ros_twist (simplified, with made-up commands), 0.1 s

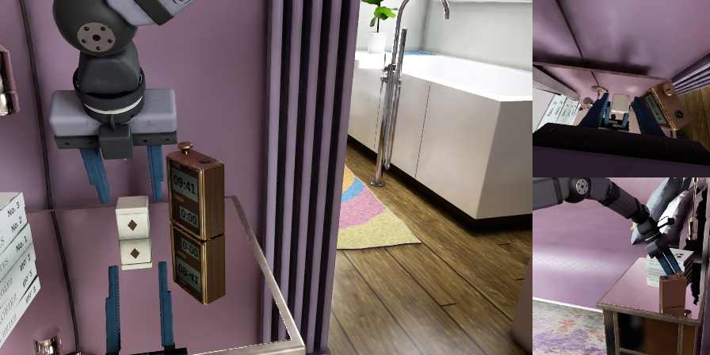R 650 -246 66, 9 -53 -84, -98 -18 0, 58. Camera 488 323 310, -4 -93 -37, -100 3 3

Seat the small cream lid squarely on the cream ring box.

twist: {linear: {x: -0.002, y: -0.003, z: 0.224}, angular: {x: 0.00, y: 0.00, z: 0.00}}
gripper: {position: 0.058}
